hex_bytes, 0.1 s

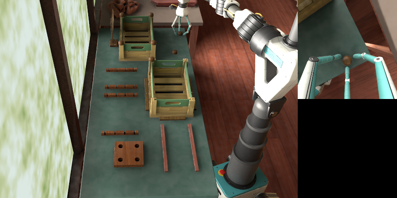R 243 1314 1963, 0 100 0, 84 0 54, 46, tips 0 -30 199, 26 14 199, -25 14 199. Base. Camera 1328, 2 71 71, 100 -2 0

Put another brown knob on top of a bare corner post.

7F17FE7FC800800800BC0800800800800800800800800800800800800
